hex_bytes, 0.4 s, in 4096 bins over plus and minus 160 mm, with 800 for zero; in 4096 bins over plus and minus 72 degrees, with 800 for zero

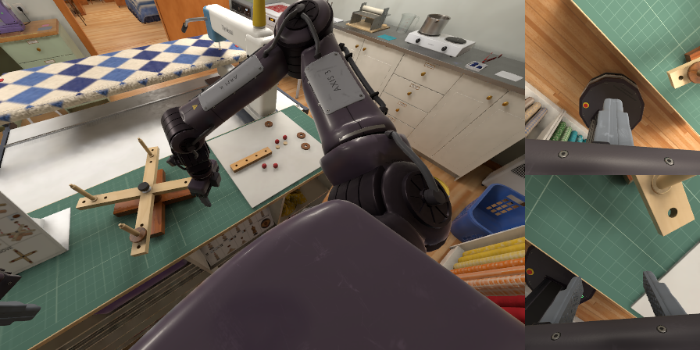R -171 525 302, 0 100 0, 19 0 98, 70. L -415 394 -15, 0 100 0, 28 0 96, 0. Base. Head -44 54. Camera 657, 0 81 59, 100 -1 0

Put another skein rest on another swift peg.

7F48168048008008005DA7F481C7FA800800800FFF84235A800800800
